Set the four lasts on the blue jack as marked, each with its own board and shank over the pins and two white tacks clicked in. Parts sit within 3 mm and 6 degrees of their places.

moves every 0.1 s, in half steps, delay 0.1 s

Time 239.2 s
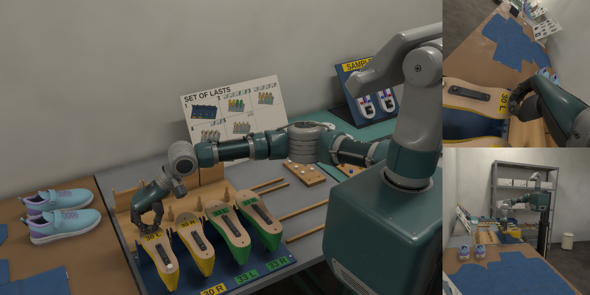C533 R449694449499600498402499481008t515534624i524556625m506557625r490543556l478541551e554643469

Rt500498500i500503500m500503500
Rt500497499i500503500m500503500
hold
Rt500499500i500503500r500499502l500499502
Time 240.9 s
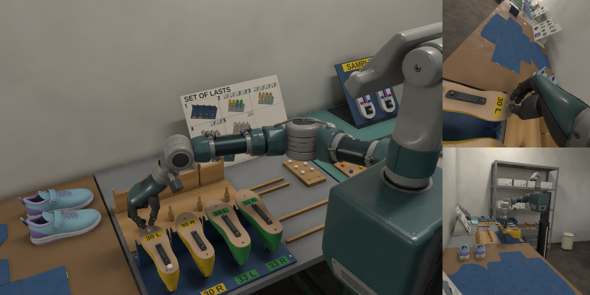C533 R448690449500600500402500481004t515538625i524557625m506556625r490540566l479539560e553640468

Rt500502499i499497500m500499500
R502502500t500506498i499498499m500498499r500500499l500500499
R502504500t500511496i499496498m500496497r500500497l500500497
R501506498t501513496i499495498m500494497
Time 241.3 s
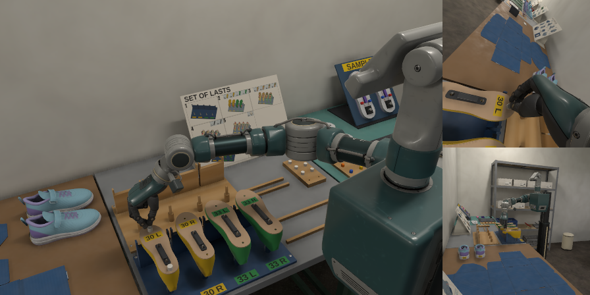C533 R448690449500600500402500481000t515542624i524553625m506553625r490540566l479539560e553640468

R501506498t500504499i500499499m500498499r500500497l501500497
R501510498r500500497l501500498
R501514498r500500497l500501498
R504516499i499498500r500501498
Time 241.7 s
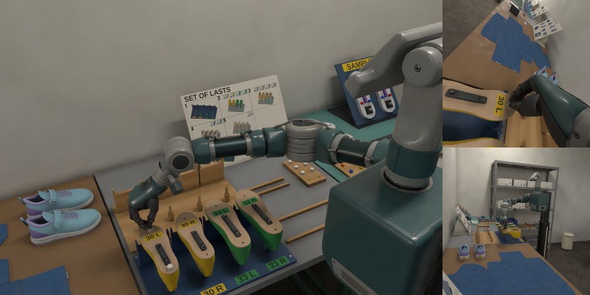C533 R448692449500600500402500481000t515544624i524553625m506552625r490540562l479539556e553641468

R502522500t500507497i499496499m500496498
Rt501510496i498494498m499495497r500501498l500501498
Rr500501498
Rm499495498r500501497l500501498
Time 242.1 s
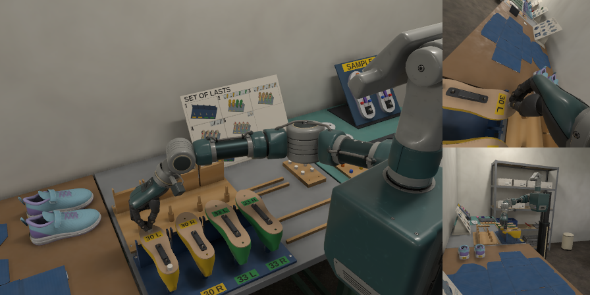C533 R448692449500600500402500481000t516546623i524553625m506552625r490541560l479540554e553642468

Rl500501498
R500514498i499495498r499501498
R501490498t501508496m500496498
R504464501
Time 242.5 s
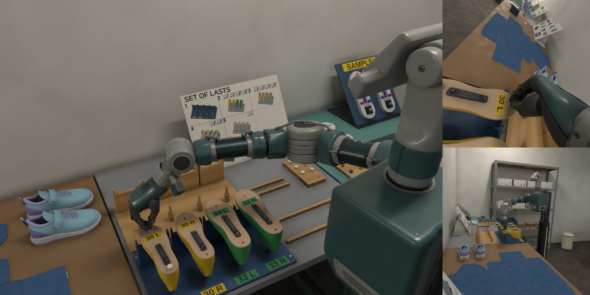C533 R448692449500600500402500481000t515546623i524553625m506552625r490542557l478542551e553642468

R520450513t500502498i500499499m500500499r500500502l501499501
R542456526500502502500t500491500i501507500m500508500r501497504l500499503e539474538
R565472543500504500500t500485501i502511501m500512501r500498505l501497506
R580486556500504500500t499485501i500510501m500511501r500499504l501498506
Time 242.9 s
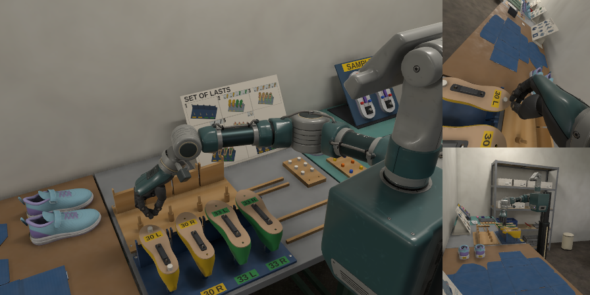C533 R454684454500600500402500482000t515541623i524556625m506556624r490541559l478541553e557637473

R584498561500506500500r500500503
R584502561r500500502l500500502
R583506559500504498500t500499501r500500502l500500502e581504535
R583510559500506498500t501501501m501499500r500500502l500500501e586504529
